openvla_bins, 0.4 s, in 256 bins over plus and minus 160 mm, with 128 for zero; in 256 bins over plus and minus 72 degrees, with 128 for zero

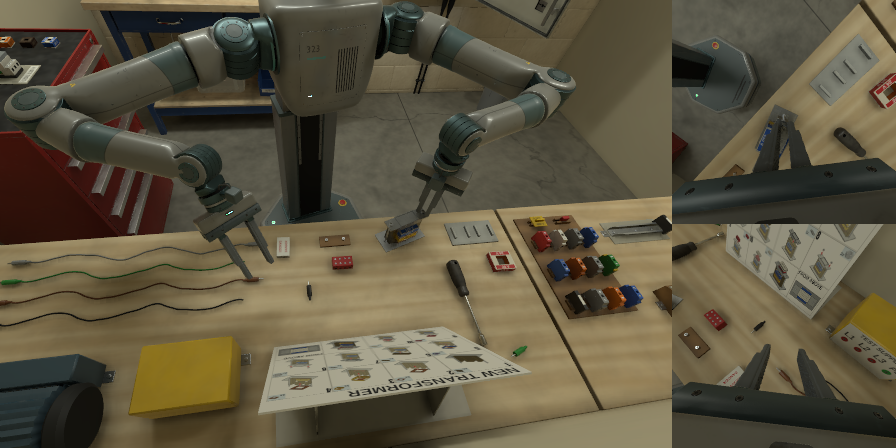R -184 98 729, 34 82 45, -72 54 -43, 50. L 248 -41 869, -7 57 82, 86 44 -24, 14. Base. Camera 775, 6 -57 -82

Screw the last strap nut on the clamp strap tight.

128 128 128 128 128 128 99 128 128 128 129 122 119 29 128 128 128
